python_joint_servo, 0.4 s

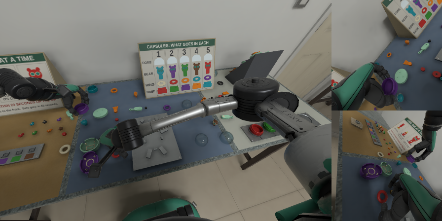R joints 79 23 -100 115 -145 61 -119, 371 103 22, 0 0 -100, 71 71 0, 29, tips 16 17 107, 16 77 109, 6 44 74, -9 40 66, -21 39 59. L joints 85 63 -87 104 65 -50 29, 561 225 96, 1 1 -100, -94 34 -1, 48, tips 14 -14 125, 24 -76 126, 6 -78 125, -10 -42 58, -22 -41 53. Torso joints 243. Base. Head -14 42. Camera 135 -20 492, 63 -18 -76, -24 -97 3
right.servo_j([1.378, 0.396, -1.737, 2.012, -2.525, 1.066, -2.077])
right.gripper.move(0.029)
right.move_thumb(0.016, 0.017, 0.107)
right.move_index(0.016, 0.077, 0.109)
right.move_middle(0.006, 0.044, 0.074)
right.move_ring(-0.009, 0.040, 0.066)
right.move_little(-0.021, 0.039, 0.059)
left.servo_j([1.485, 1.095, -1.519, 1.814, 1.139, -0.872, 0.500])
left.gripper.move(0.048)
left.move_thumb(0.014, -0.014, 0.125)
left.move_index(0.024, -0.076, 0.126)
left.move_middle(0.006, -0.078, 0.125)
left.move_ring(-0.010, -0.042, 0.058)
left.move_little(-0.022, -0.041, 0.053)
torso.move(0.243)
base.move(0.000, 0.000, 0.000)
head.move(-0.245, 0.734)

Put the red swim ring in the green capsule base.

right.servo_j([1.334, 0.388, -1.772, 1.969, -2.589, 1.025, -2.063])
right.gripper.move(0.030)
right.move_thumb(0.016, 0.016, 0.107)
right.move_index(0.016, 0.078, 0.107)
right.move_ring(-0.010, 0.040, 0.066)
right.move_little(-0.021, 0.039, 0.060)
left.gripper.move(0.033)
left.move_thumb(0.014, -0.021, 0.124)
left.move_index(0.024, -0.073, 0.125)
left.move_middle(0.006, -0.074, 0.125)
left.move_ring(-0.010, -0.041, 0.059)
left.move_little(-0.021, -0.041, 0.053)
